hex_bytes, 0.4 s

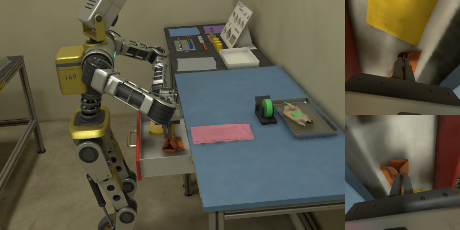R -75 868 1562, -6 99 12, -100 -5 -7, 7. L -79 900 1656, 12 99 -9, 99 -12 7, 6. Base. Camera 1713, -3 44 90, 100 6 0

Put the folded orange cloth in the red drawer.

81B8EE8F07987FF810EF780D73388381780E7FFEF4800800800
